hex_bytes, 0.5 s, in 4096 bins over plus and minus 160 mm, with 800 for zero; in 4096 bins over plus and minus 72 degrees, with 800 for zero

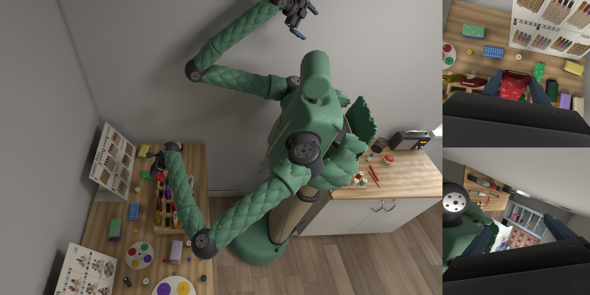R 462 497 1207, 84 52 16, 35 -74 58, 110. L -255 1199 826, -51 86 -4, -4 2 100, 55. Base. Camera 1462, 8 76 65, 99 -10 0

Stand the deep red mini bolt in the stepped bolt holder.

7FD802803800800800000565386528817B6F7C2970800800800
